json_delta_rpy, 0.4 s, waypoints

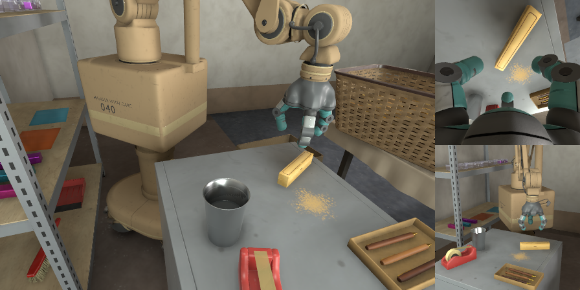R 199 614 129, 0 -1 -100, 27 96 -1, 74, tips 0 -47 119, 41 24 120, -41 24 120. Camera 740 648 366, -79 -36 -49, -43 90 4

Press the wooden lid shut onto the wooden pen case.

{"done": true}
